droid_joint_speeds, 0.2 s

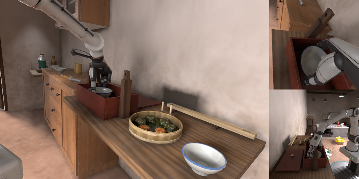R joints 3 12 103 12 44 -56, 653 38 82, -7 -5 -100, 90 43 -9, 136, tips 20 9 179, 33 177 162, 4 170 175, -13 47 95, -28 48 89. Torso joints 368. Base. Camera -16 -585 307, 85 47 -22, 50 -86 8

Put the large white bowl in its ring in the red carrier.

[0.00, 0.05, 0.06, 0.09, -0.11, -0.04, 0.06, 0.000, 0.000, 0.000, 0.000, 0.000, 0.000, 0.000, 0.000, 0.000, 0.000, 0.000, 0.000, 0.000, 0.000, 0.000, 0.000, 0.000, 0.000, 0.00]
